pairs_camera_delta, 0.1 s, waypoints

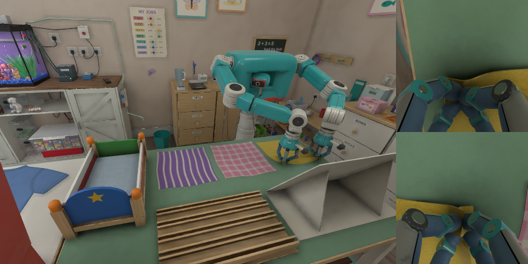R 412 130 857, -2 87 48, -86 -26 44, 7, tips 0 -11 119, 6 0 124, 0 9 124, -6 0 123. L 590 117 894, -2 88 48, -52 40 -75, 0, tips 0 4 117, 8 0 118, 0 -9 119, -5 0 117. Base. Camera 546, 3 -87 -50

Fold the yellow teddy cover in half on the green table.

R: position x=-3 y=-21 z=+1 rotation rx=+1.0 ry=-0.4 rz=+0.1 grip=-6 thumb thumb_x=+0 thumb_y=+28 thumb_z=-26 index index_x=-43 index_y=+0 index_z=-60 middle middle_x=+0 middle_y=-46 middle_z=-57 ring ring_x=+44 ring_y=+0 ring_z=-58 | L: position x=+0 y=-23 z=-2 rotation rx=+0.8 ry=-0.2 rz=+0.0 thumb thumb_x=+0 thumb_y=-23 thumb_z=-21 index index_x=-37 index_y=+0 index_z=-40 middle middle_x=+0 middle_y=+36 middle_z=-40 ring ring_x=+33 ring_y=+0 ring_z=-38 | base forward=+0 left=+0 turn_left=+0.0
